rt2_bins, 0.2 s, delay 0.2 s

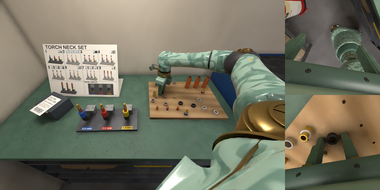R 486 -482 34, -1 -1 -100, 34 -94 1, 37. L 383 290 299, 0 0 -100, 0 -100 0, 110. Base. Head -40 44. Camera 155 -53 514, 55 -46 -69, -64 -77 0

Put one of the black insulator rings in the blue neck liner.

0 128 128 127 128 128 128 255 128 128 128 128 128 128 0 128 128 128 128 128
